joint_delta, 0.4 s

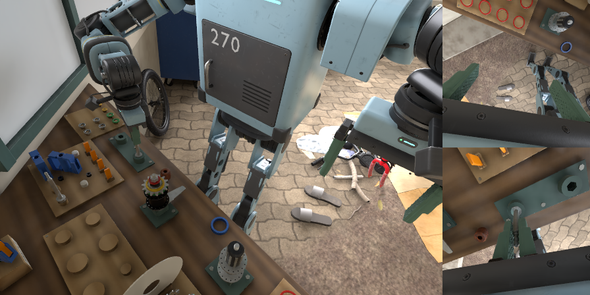R joints 56 42 -70 123 60 -97 94, 322 -167 914, 0 1 -100, -34 -94 -1, 9. L joints -10 107 27 126 109 -88 42, 306 380 1149, 0 0 -100, 0 -100 0, 110. Torso joints 520. Base. Camera 626 336 1427, -60 -40 -69, -62 78 8

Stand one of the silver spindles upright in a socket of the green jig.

R499500499500499501500513 L501500500500500499500500 B500500500
